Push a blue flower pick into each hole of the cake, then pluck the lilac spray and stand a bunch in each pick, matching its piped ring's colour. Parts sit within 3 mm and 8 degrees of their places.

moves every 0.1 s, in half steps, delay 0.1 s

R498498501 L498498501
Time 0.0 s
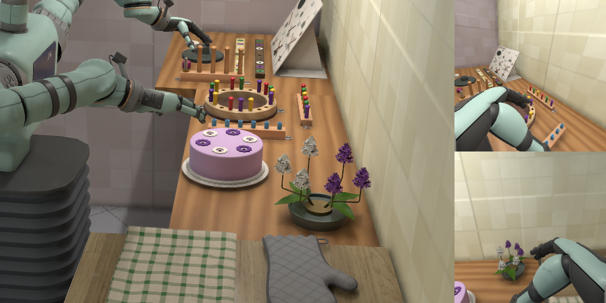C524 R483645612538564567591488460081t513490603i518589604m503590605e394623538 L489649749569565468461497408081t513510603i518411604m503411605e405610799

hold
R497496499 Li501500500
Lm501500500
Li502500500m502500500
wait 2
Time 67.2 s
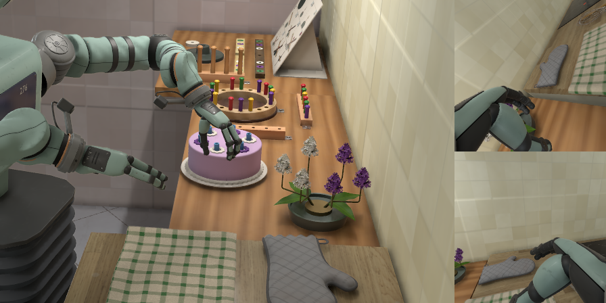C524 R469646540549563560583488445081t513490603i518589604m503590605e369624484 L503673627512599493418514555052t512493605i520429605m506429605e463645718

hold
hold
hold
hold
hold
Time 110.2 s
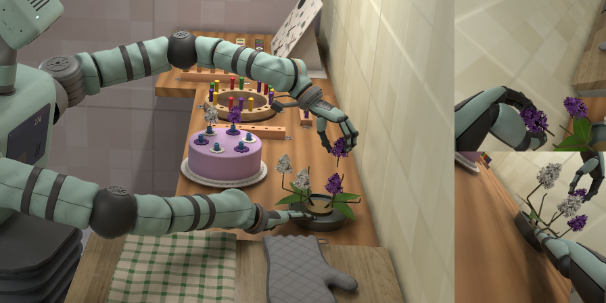C524 R541721614530593519579464550024t547587562i522621581m504628586e454669549 L570673639527595482421532553033t512483604i520437605m505438605e476636701

Ri500502497 L404496558501506504500e437482583
Ri500501500m501497504 L406496558501506504500e435488575
Ri500502500 L406498558502508506500
Rm500497504 L406496560
Ri500500501m500498503 L406494560501506504500
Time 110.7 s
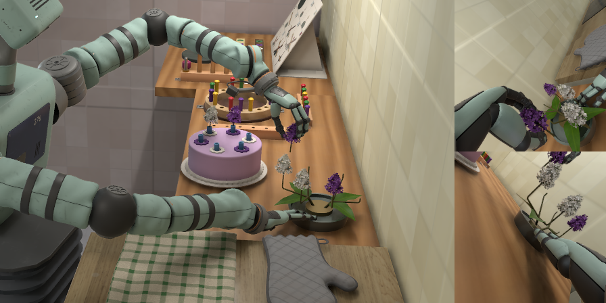C524 R541721614530594518579465550026t547587562i522621580m504630584e454668549 L542672657524595482424530558033t512483604i520437605m505438605e457630725

L406494558501506504500
Ri500499501m500496505 L406496558501506504500
L408496557501508504500
Ri500499501m500495505 L408496559503508503500t502489498
Rm500495505 L408494559503506503500e401506526
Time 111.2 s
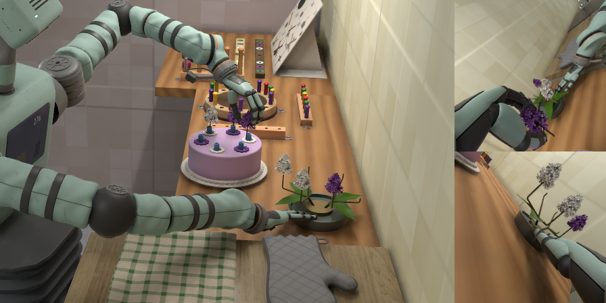C524 R541721614530594519579465550026t547587562i522621581m504631584e454669549 L517672674521596482426528561033t512483604i520437605m505438605e432629739

Ri500499501 L409496556501506504500
Rm500495505 L418500551501506504500
Ri500499502 L431506545501506504500
Ri500499502 L453514529501504504500
Rm500495505 L475520515
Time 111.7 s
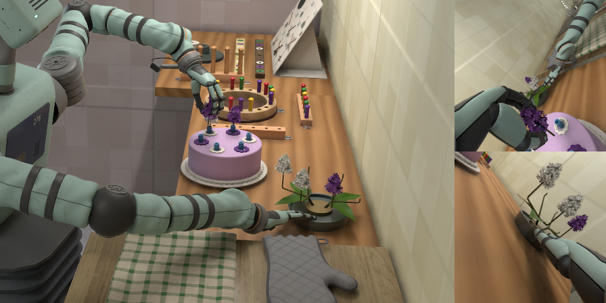C524 R541721614530594518579465550025t547587562i522621581m504629585e454669549 L495672689518597482429526565033t513483604i520437605m505438605e405631744

Ri500499501 L489514506
Ri500500501m500496504
hold
hold
Ri500498503
Rm500497504
